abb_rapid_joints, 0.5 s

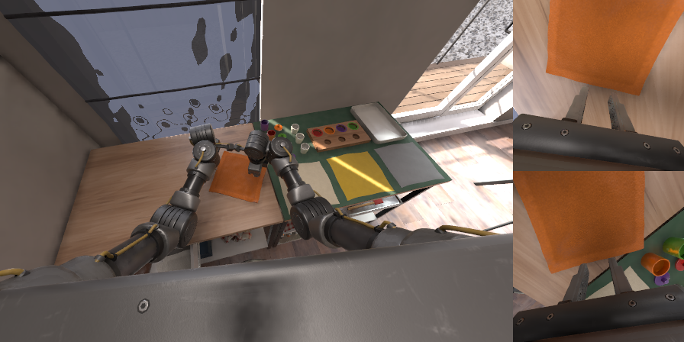R joints 28 -11 -12 73 -54 -100 -3, 554 -54 821, 15 -3 -99, 94 -32 15, 34. L joints 31 -7 -20 72 31 -96 -118, 606 126 825, 14 -3 -99, -94 32 -14, 34. Torso joints 814. Base. Head -6 57. Camera 119 -7 1496, 54 -5 -84, -10 -99 0
T_ROB_R: MoveAbsJ [28.4,-11.1,-11.7,73.3,-54.3,-99.5,-2.8], vmax, fine, tool0;
T_ROB_R: g_MoveTo 33.9;
T_ROB_L: MoveAbsJ [30.8,-7.1,-20.2,71.5,31.1,-95.7,-118.1], vmax, fine, tool0;
T_ROB_L: g_MoveTo 34.0;
Set_torso [814.0];
Set_base [0.0,0.0,0.0];
Set_head [-5.7,57.3];

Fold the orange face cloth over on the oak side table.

T_ROB_R: MoveAbsJ [33.3,-9.4,-12.8,58.9,-50.5,-92.1,-4.7], vmax, fine, tool0;
T_ROB_L: MoveAbsJ [38.7,-11.8,-12.9,49.0,25.6,-87.3,-117.3], vmax, fine, tool0;
